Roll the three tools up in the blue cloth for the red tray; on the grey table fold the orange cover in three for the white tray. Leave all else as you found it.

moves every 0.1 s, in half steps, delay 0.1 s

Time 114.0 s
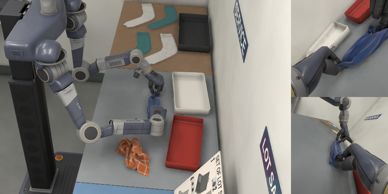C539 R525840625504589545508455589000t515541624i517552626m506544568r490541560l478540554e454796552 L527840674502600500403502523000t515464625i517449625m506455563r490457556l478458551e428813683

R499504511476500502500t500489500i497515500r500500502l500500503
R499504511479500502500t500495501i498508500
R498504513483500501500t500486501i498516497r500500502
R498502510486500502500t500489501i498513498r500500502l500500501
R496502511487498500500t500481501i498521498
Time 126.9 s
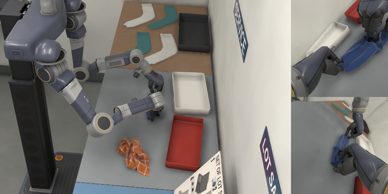C539 R523840630500600506506494600019t515522625i515569626m507544574r490540566l478539559e465786552 L527840674502600500403502523000t514464625i517449625m506455563r490457556l478458551e428813683

R497504497
R497492497t499498500i500498500
R497480497t500505500i501494500
R497472500503500500500t501508499
R497478503504500499500t501508499i501494500
R500488506507500499500t500507500i500494500
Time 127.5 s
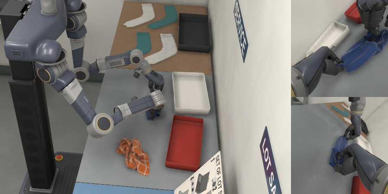C539 R522836630500600508506492600011t515527624i516563626m507544574r490540566l478539559e465786551 L527840674502600500403502523000t514464625i517449625m506455563r490457556l478458551e428813683

R500496506508500501500t500504500i500494500
R498498504507500499500t500504500i501494500
R498500504509500498500t500505500i501494500
R498500504510500499500t500505500i501494500
R498500504508502501500t500505500i501494500
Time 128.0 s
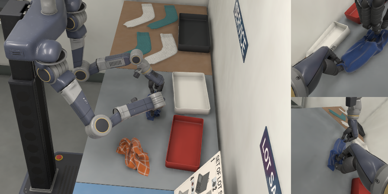C539 R522835632501599516506484599000t515535625i516555626m507544574r490540566l478539559e463788551 L527840674502600500403502523000t514464625i517449625m506455563r490457556l478458551e428813683

R500500506507500499500t500505500
R500500506507500499500t500505500
Rt500506500
Rt500504499i500497499
R497498500502500499500t501508497i501492497m500500498r500500498l500500498
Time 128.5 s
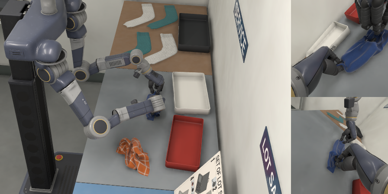C539 R523835633501598520506480598000t515540625i517552626m507544574r490540566l478539559e462789552 L527840674502600500403502523000t514464625i517449625m506455563r490457556l478458551e428813683

Rt500505498i500494498m500500497r500500497
Rm500500497l501500497
Rm500500497r500500497
R497502500500508500500m500500497r500501498l500501498
R496508498503518500500
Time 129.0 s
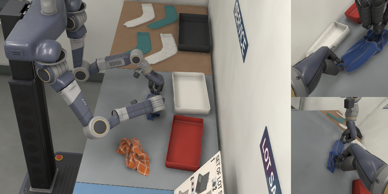C539 R523836633502598521509479597000t515540625i517551625m507544569r490540562l479540556e460790551 L528840674502600500403502523000t514464625i517449625m506455563r490457556l478458551e428813683

R496512498504522499500t501504498r500501499e473516489
R496514498504520499500
R497512500503516500500t501506498i502493498
R496512501502512499500t501509497i502491497m500500498r500501498l501500498
R496510501502508499500m500500497r500500497
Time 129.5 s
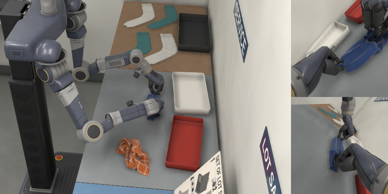C539 R522839633506597523525476594000t515540624i518550625m507544568r490541561l478540555e454794550 L527840674502600500403502523000t514464625i517449625m506455563r490457556l478458551e428813683

R498506501m500500497r499500497l500501498
Rt501509497m500500497r499501497l500501498
R498500501m500501498r500500498
R498500501497500500500t501507498i501494498m500500499r500500499l500500499
R497500500493500501500t500501499i499501499m500499504r500500503l501498502
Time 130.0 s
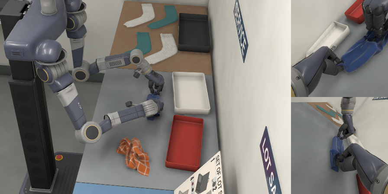C539 R522840633506597523526476593000t515540624i518550625m507544564r490542557l478541552e453795550 L527840674502600500403502523000t514464625i517449625m506455563r490457556l478458551e428813683

R497500500491498502500t500495500i498508500m500501507r500499504l500499503
R499500498491494502500i498510501m500501508r500499508l501498506
R499500496490492503500t500493501i498510500m500500506l500499505
R499498496490490503500t500493501m500499504
R499498496491490502500t500488501i498509499r500500502l500500502
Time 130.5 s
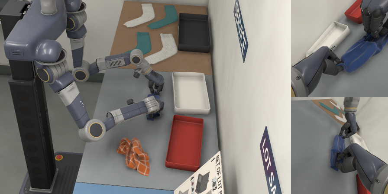C539 R522840632503599515521485597001t515536624i516559625m507544573r490540565l478539559e458791550 L527840674502600500403502523000t514464625i517449625m506455563r490457556l478458551e428813683

R499500496493492501500t500490501i499507500
R497500497494492500500t500490500i499508500
R499500496496490501500t500495500i499504500
R500500494496492501500t500490500i500508500
R500500494497494500500t500493500i500506500
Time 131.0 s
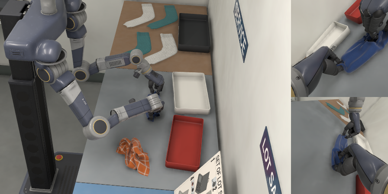C539 R522840631501600509514490599016t515525624i515568625m507544574r490540566l478539559e462789551 L527840674502600500403502523000t514464625i517449625m506455563r490457556l478458551e428813683

R496500495497494500500t500491500i500508500
R496500495497496500500
R497500497t500499500i500502500
R500498497498498501500t501508500i501494500m500500499r500500499l501500499
R499498498t501513499i501490499m500500497r500500497l501500497
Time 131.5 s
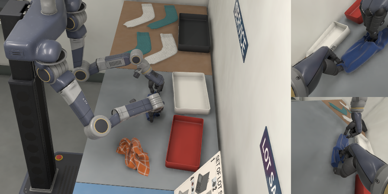C539 R522840629500600507510493599023t515520624i515573625m507544574r490540566l479539559e463788551 L527840674502600500403502523000t514464625i517449625m506455563r490457556l478458551e428813683

Ri501491499
R497500500t500507499i500494499m500500497r500500497l501500497
Rt499494501i499505501m499500502r500500502l500500502
Rr500500502l500500502
hold
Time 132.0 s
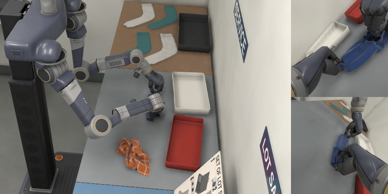C539 R522840629500600507510493599015t515526624i515568625m506544573r490540565l479539558e463788551 L527840674502600500403502523000t514464625i517449625m506455563r490457556l478458551e428813683

Rr500500502l500500501
Rt500497500m500500501r500500501l500500501
hold
Rt500499500
R498498501
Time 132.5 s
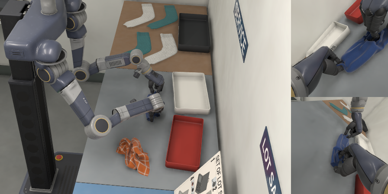C539 R522840629500600507510493599020t515522624i515570625m506544574r490540566l479539559e463788551 L527840674502600500403502523000t514464625i517449625m506455563r490457556l478458551e428813683

R498482501
R497464500499504498500t500497500i500504500
R499460498500510497500t500489500i500512500e500490484
R498470501502518499500t500481500i500520500e494494484
R498482501500526497500t500475500i500525500e486504486
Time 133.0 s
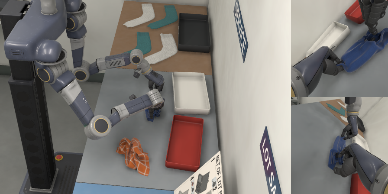C539 R522833629502600507517492598035t515513624i515581625m506544574r490540566l479539559e462786548 L527840674502600500403502523000t514464625i517449625m506455563r490457556l478458551e428813683

R498490504502532496500t500478500i500523499e478512487
R498494504502534496500t500485499
R497494503502536496500
R497494503502536496500
R498494504502536496500
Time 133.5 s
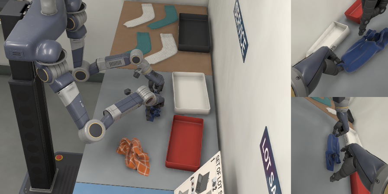C539 R522831630508599507547490587069t515490624i515604624m506544574r490540566l479539559e456790546 L527840674502600500403502523000t514464625i517449625m506455563r490457556l478458551e428813683

R498494504502536496500
R497494505500536494500
R498494504500536494500
R498494504502534496500
R498496504502534496500e481524527
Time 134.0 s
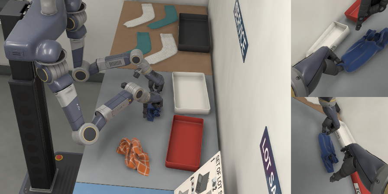C539 R522830631514599505573486567070t515490624i515604624m506544574r490540566l479539559e449798551 L527840674502600500403502523000t514464625i517449625m506455563r490457556l478458551e428813683

R498496504500536494500
R498494504500536494500
R498494504502536496500
R498494501502536496500
R498494501500532494500
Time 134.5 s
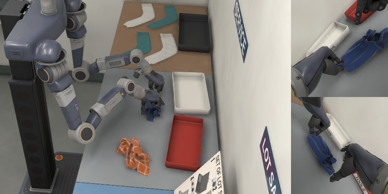C539 R523829632519598501591482538070t515490624i515604624m506544574r490540566l479539559e444804560 L527840674502600500403502523000t514464625i517449625m506455563r490457556l478458551e428813683

R500496503499526496500
R498498501499518498500
R498498501500508500500
hold
hold
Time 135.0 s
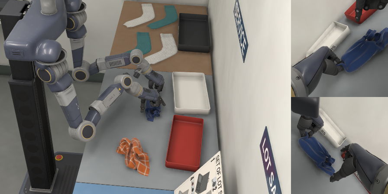C539 R523828632521598498595480525070t515490624i515604624m506544574r490540566l479539559e444805564 L527840674502600500403502523000t514464625i517449625m506455563r490457556l478458551e428813683

R497500500
hold
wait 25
R502518506500500513500t500503501i500497501
R503536510502500524500e539482503
R503538510501500523500
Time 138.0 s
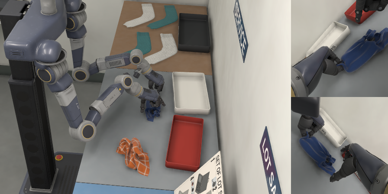C539 R523831633514599499596487525068t515491624i515603625m506544574r490540566l479539559e448804564 L527840674502600500403502523000t514464625i517449625m506455563r490457556l478458551e428813683

R504532507501500517500t500501500
R500528503
R498524501
R497518500
R497512500
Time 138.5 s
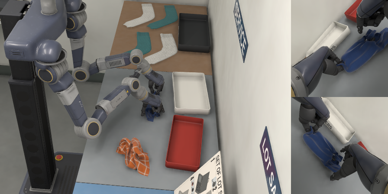C539 R523839635504600499597497525065t515493624i515601625m506544574r490540566l479539559e450803565 L527840674502600500403502523000t514464625i517449625m506455563r490457556l478458551e428813683

hold
hold
hold
R500500500
R500502500
R499502498
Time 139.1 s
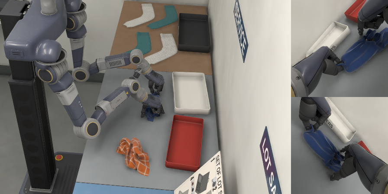C539 R523841635504600500597496525065t515492624i515601625m506544574r490540566l479539559e449803565 L527840674502600500403502523000t514464625i517449625m506455563r490457556l478458551e428813683

R497504500
R497506500t500503501i500498501
R497506500t500509502i500492502m500500498r500500499l500500499
Rt501516503i500486503m500500497r500500497l501500497
Rt501520502i500484502m500500497
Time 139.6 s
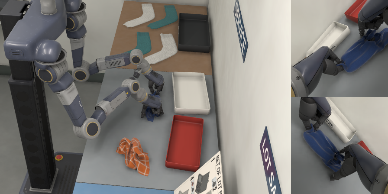C539 R523841635503600499597497525059t514494625i515592627m506544573r490540565l479539558e449803565 L527840674502600500403502523000t514464625i517449625m506455563r490457556l478458551e428813683

Rt501519502m500500497r500500497
R502504499i500495500m500500497r500500497l501500497
Rm500500497
R502504499t501519500i500496499m500500497r500500497
Rt501517500i500498499r500500499
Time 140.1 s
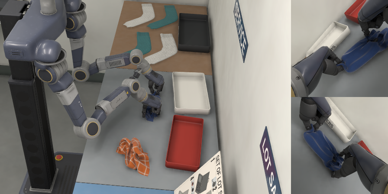C539 R523840634503600499597497525041t514504626i516577629m506544568r490540561l480539554e450803565 L527840674502600500403502523000t514464625i517449625m506455563r490457556l478458551e428813683

Rt501507500i500507499m500500502r500500502l500500501
R500504500t501495499i499519497m500498504r500500504l500500503
Rt500491498i499522496m500498505
Rt500491498m500499503l500500502
Rt500491498i500505497m500502503r500500502l500500502
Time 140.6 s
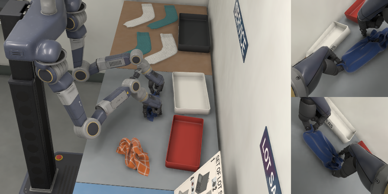C539 R524841635503600499597497525048t515504625i515592626m506542572r491540564l479539557e450803565 L528840674502600500403502523000t514464625i517449625m506455563r490457556l478458551e428813683

Rt501493499m500502502
Rl500500502
Rt500504501i500498501r499500501
R497502500t500511501i500493501m500500499r499501500l500501500
R497504500t501518501i501486501m500500497r500500497l500500498
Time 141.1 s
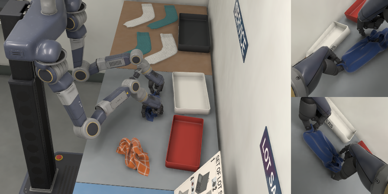C539 R523841635504600499597497525052t515500624i515590626m506544574r490540566l479539559e449803565 L527840674502600500403502523000t514464625i517449625m506455563r490457556l478458551e428813683

Rt501522500i501483500l501500497
Rt501521499i501487499m500500497r500500497l501500497
Rt500497500i499510499m500500503r500500502l500500502
R502504499t500490500r500500502l500500502
Rt500486500
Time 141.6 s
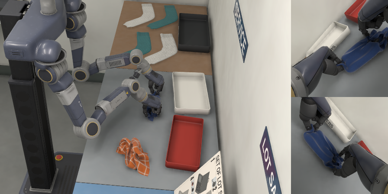C539 R523840634503600500597497525037t515512625i515585626m506544573r490540564l479539558e450803565 L527840674502600500403502523000t514464625i517449625m506455563r490457556l478458551e428813683

Rt500487499r500500502l500500501
Rt500489499l500500501
R497504500t500492499
hold
Rt500502500i500499500
Rt500510501i501493500m500500498r500501499l500500499
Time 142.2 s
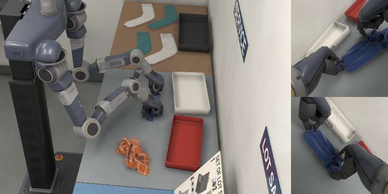C539 R523841634504600499597497525052t515500624i515589625m506544575r490540566l479539559e449803565 L527840674502600500403502523000t514464625i517449625m506455563r490457556l478458551e428813683

Rt500517501i501486500m500500497r500500497l501500497
Rt501522500i501482499m500500497
Rt501522499i501486499m500500497r500500497
Rt500499500i499510500m500500502r500500502l500500502
Rt500491500m500500503r500500502l500500502
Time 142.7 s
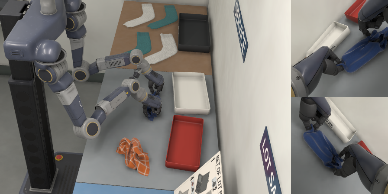C539 R523841634503600499597497525026t515518624i516573625m506544571r490540563l479539557e450803565 L527840674502600500403502523000t514464625i517449625m506455563r490457556l478458551e428813683

Rt500487500
Rt500487500r500500501l500500501
Rt499489500l500500501
hold
R497506500
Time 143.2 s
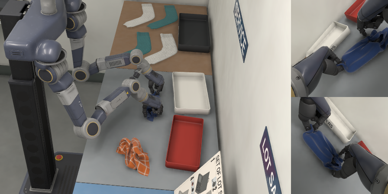C539 R524841635504600500597496525046t515504625i515586625m506544574r490540566l479539559e450803565 L527840674502600500403502523000t514464625i517449625m506455563r490457556l478458551e428813683

Rt500501500i500498500
R496506498t501509500i501492500m500500499r500501499l500500499
Rt501516499i501486499m500500497r500500497l500500497
Rt501521499i501483499l501500497
Rt500504500i499505500m500500501r500500501l500500501
Rl500500502
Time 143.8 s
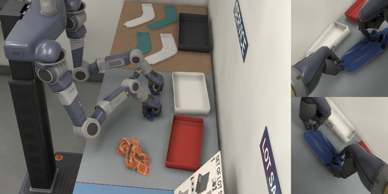C539 R523841634503600499597497525027t515516624i516571625m506544571r491540563l479539557e449803565 L527840674502600500403502523000t514464625i517449625m506455563r490457556l478458551e428813683

Rt500493500
Rt500494500i500504500m500500501l500500501
Rt500493500
hold
Rt500502500i501497500
R497508500t500508500i501492500m500500499r500500499l500500499
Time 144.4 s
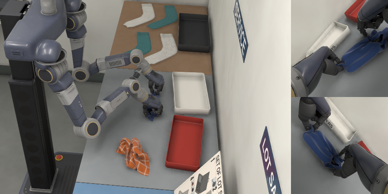C539 R524841634504600500597496525036t515513624i515583625m506544574r491540566l479539559e449803565 L527840674502600500403502523000t514464625i517449625m506455563r490457556l478458551e428813683

Rt500513499i501488499m500500497r500500497l501500497
Rt501519498i501484498
R500506500t502520497i501486497m500500497r500500497l501501497
Rt500496501i499506501m500500503r499500502l500500502
Rt499491502i498508502m500500502
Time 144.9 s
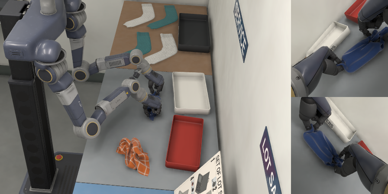C539 R523841635503600499597497525010t516529622i517565623m506544571r491540562l479539556e449803565 L527840674502600500403502523000t514464625i517449625m506455563r490457556l478458551e428813683

R499504498t499487503i498509502r500500502l500500503
Rt500498501i500497500m500500501r500500501
Rt500506499i501489498m500500499r500500499l500500499
Rt501510498i502484497m500500497r500500497l500500497
Rt501514497i502484496l501500497
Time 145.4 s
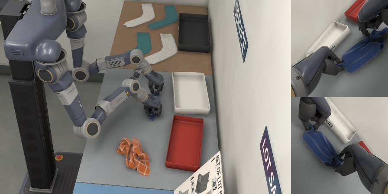C539 R523841635504600500597496525014t516527623i516568625m506544573r490540565l479539558e449803565 L527840674502600500403502523000t514464625i517449625m506455563r490457556l478458551e428813683

Rt501514497i501488497m500500497r500500497
Rm500500497r500500497l501501498
Rt501510497i501493498m500500497l500500498
Rt501510497i501492498m500500497r500500497l500500498
Rt501511497m500500497r500501497l500500498
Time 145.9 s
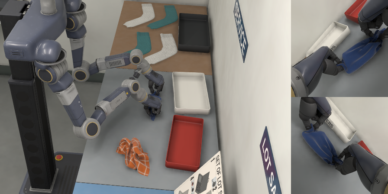C539 R523841635504600500597496525002t516535622i517558623m506544568r490540560l479540555e449803565 L527840674502600500403502523000t514464625i517449625m506455563r490457556l478458551e428813683

R499504498i501491497m500500497l500501498
R499506498t500511497i501491497m500500497r500501498l500501498
Rt500511497m500501498
Rr499501499l500501499
R500504500t500509498i501492498m500501499l500501499
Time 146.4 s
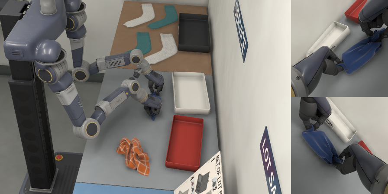C539 R523841634504600500597496525000t516538622i517555622m506544563r490541557l478541552e449804565 L527840674502600500403502523000t514464625i517449625m506455563r490457556l478458551e428813683

Rt501510497
Rr500501499
Rt501511497i502491497
Rr500501499
Rt501512496i502490496
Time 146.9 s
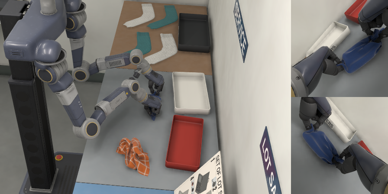C539 R523841634504600500597496525000t516538622i517555623m506545562r490542556l478542551e449804565 L527840674502600500403502523000t514464625i517449625m506455563r490457556l478458551e428813683

hold
hold
hold
hold
hold
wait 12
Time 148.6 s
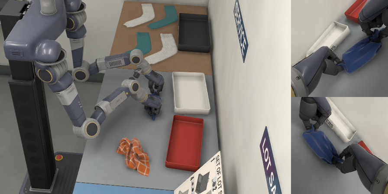C539 R523841634504600500597496525000t516538623i517555623m506545563r490543556l478542551e449804565 L527840674502600500403502523000t514464625i517449625m506455563r490457556l478458551e428813683

hold
hold
hold
hold
hold
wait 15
